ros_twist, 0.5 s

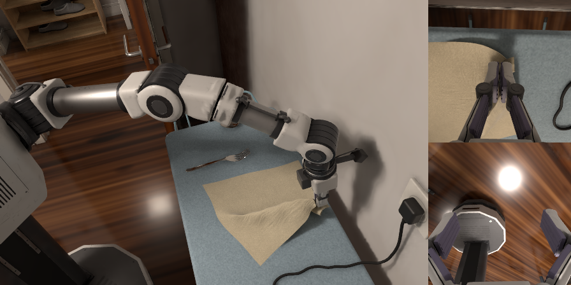R 679 -248 900, 0 0 -100, 0 -100 0, 96. L 740 444 945, 9 9 -99, 70 -71 0, 2. Camera 840 -56 1701, -42 53 -74, 85 51 -11

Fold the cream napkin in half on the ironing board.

right_twist: {linear: {x: 0.000, y: 0.000, z: 0.000}, angular: {x: 0.00, y: 0.00, z: 0.00}}
right_gripper: {position: 0.096}
left_twist: {linear: {x: -0.089, y: 0.101, z: -0.007}, angular: {x: -0.15, y: 0.15, z: 0.01}}
left_gripper: {position: 0.001}
